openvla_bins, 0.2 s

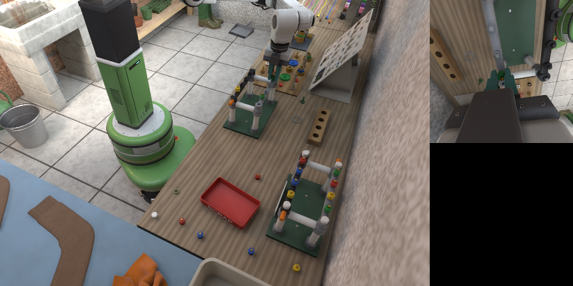R 235 -266 1146, -1 68 74, -90 -33 29, 17. Base. Camera 837, 1 -68 -74

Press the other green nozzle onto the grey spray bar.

128 127 127 128 128 128 0 128 128 128
